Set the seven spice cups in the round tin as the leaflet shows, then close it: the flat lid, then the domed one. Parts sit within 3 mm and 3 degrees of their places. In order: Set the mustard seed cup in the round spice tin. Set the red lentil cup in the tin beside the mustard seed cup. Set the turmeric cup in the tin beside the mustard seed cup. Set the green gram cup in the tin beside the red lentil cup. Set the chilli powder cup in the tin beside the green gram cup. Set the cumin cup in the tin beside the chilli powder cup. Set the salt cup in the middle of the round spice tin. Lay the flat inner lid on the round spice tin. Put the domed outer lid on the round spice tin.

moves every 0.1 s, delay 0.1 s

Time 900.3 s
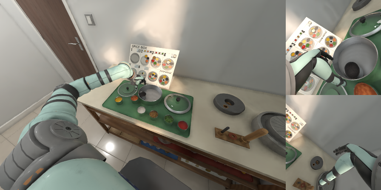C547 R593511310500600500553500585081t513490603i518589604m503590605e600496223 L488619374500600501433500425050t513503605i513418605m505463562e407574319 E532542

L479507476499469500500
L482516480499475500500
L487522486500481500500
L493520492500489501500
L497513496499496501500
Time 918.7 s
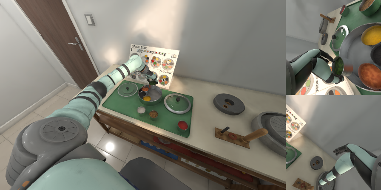C547 R593511310500600500553500585081t513490603i518589604m503590605e600496223 L513619387514594532409500541031t512491605i513432605m505463553e440582330 E532542

L501499501495500503500
L502499501495500503500
hold
L500503498
L499510498t502487499i500512499m500499500
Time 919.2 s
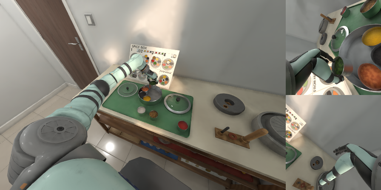C547 R592512310500600500553500585081t513490603i518589604m503590605e599496223 L513620388511596527409499541031t512491605i513432605m505463553e443581331 E532542

L500514498
L500515499
L500516499
L500517498
L500513498
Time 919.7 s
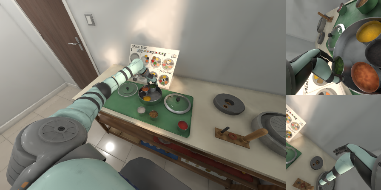C547 R593511310500600500553500585081t513490603i518589604m503590605e600496223 L513629388511596527409499541032t514491605i512431605m505462553e445585330 E532542

L500508499
L500504499
hold
hold
hold
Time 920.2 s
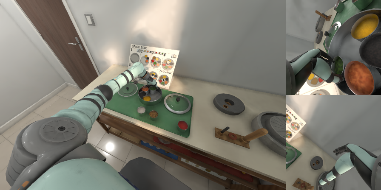C547 R593511310500600500553500585081t513490603i518589604m503590605e600496223 L514634388511596527409499541032t514491605i512431605m505462553e446586329 E532542

L500499499t500490499i502509499
Lt500497500i501503500
L500499498t500501500i500499500
Lt500501500i499499500
Lt500502500i499498500
L500497499t500502500i500498500
L500493499t500506500i500494500m500500501
L500487498t500510500i501489500m500501504
L500480498m500500505
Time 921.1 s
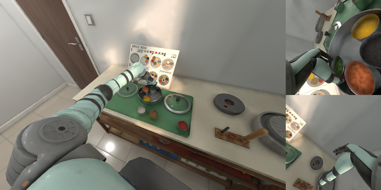C547 R592511310500600500553500585081t513490603i518589604m503590605e600496223 L514632388511596527409499540039t513496605i512426606m505462553e445585329 E532542

L501477497500499500500m500500505
L504483490499497500500m500500505
L508492481498494500500m500501504
L515497468497490501500t499500500m500501504
L521498454496486501500
